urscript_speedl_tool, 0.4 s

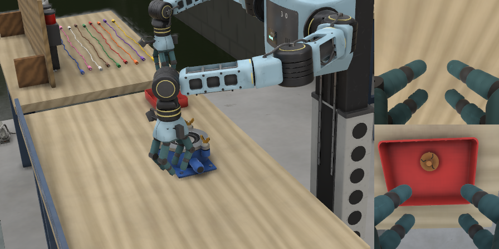R -130 781 2148, -1 100 0, -33 0 94, 49, tips 19 -33 131, 19 32 131, -19 33 131, -19 -33 131. L -83 756 1376, 0 100 0, 79 0 62, 20, tips 19 18 131, 19 -18 131, -19 -18 131, -19 17 131. Base. Camera 907, -3 42 90, 100 6 0

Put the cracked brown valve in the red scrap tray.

speedl(in_tool([-0.008, 0.010, -0.053, 0.00, 0.00, 0.00]), a=5) # right
rq_move(142) # right
set_thumb([0.000, 0.000, 0.000]) # right
set_index([0.000, 0.000, 0.000]) # right
set_middle([0.000, 0.000, 0.000]) # right
set_ring([0.000, 0.000, 0.000]) # right
speedl(in_tool([0.000, 0.000, 0.000, 0.00, 0.00, 0.00]), a=5) # left
rq_move(209) # left
set_thumb([0.000, 0.000, 0.000]) # left
set_index([0.000, 0.000, 0.000]) # left
set_middle([0.000, 0.000, 0.000]) # left
set_ring([0.000, 0.000, 0.000]) # left
set_base([0.000, 0.000, 0.000])
